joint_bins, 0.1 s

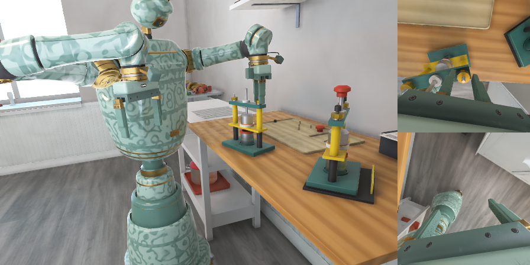R joints 136 81 -119 134 -116 114 -165, 327 -335 1080, 1 0 -100, 0 -100 0, 110. L joints 104 25 -89 93 135 -114 -34, 486 89 1083, 1 0 -100, 65 -76 1, 38. Torso joints 350. Base. Camera 811 -784 1241, -54 79 -28, 83 55 -7

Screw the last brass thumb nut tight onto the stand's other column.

128 128 128 128 128 128 128 255 135 127 119 128 129 137 164 88 128 128 128 128
